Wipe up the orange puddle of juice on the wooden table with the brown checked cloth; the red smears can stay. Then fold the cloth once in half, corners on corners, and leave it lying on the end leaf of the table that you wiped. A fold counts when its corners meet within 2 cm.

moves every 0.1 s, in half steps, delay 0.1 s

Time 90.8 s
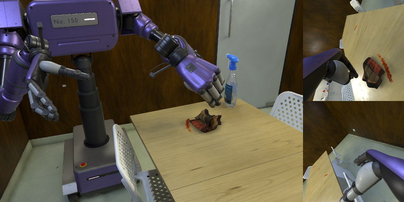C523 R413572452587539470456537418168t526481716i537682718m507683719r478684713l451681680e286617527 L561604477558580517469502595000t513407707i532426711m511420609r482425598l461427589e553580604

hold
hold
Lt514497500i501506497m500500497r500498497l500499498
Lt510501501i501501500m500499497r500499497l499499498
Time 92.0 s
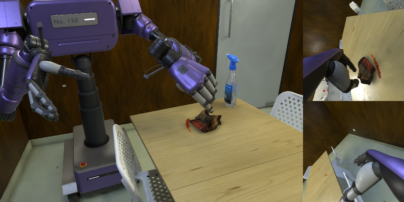C523 R413572452587539470456537418168t526481716i537682718m507683719r478684713l451681680e286617527 L553607483558580516469503595020t522451716i531386722m511424630r484429611l462432603e553583608

Lt502500501r499500504l501500501
Lr499501503
hold
Lt501500500i499500500
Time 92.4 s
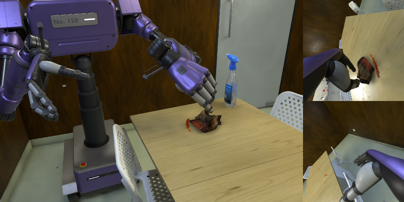C523 R413572452587539470456537418168t526481716i537682718m507683719r478684713l451681680e286617527 L553608483558580517469502595021t524452717i528385720m511424630r482430616l463432605e552583607

hold
L495508505t501500500
L491524511
L489536513
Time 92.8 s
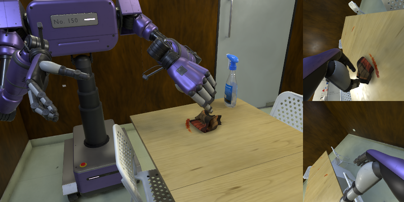C523 R413572452587539470456537418168t526481716i537682718m507683719r478684713l451681680e286617527 L552610484557580517469502595021t525452717i528385721m511424630r482430616l463432605e552584608

L494538508
L499532502
L499530502
L499520502
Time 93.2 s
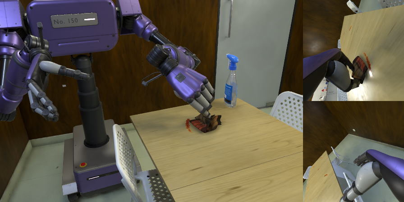C523 R413572452587539470456537418168t526481716i537682718m507683719r478684713l451681680e286617527 L551617484558580517469502595021t525452717i528385720m511424630r482430616l463432605e551587610

Li499500499
Lt501500501
hold
hold
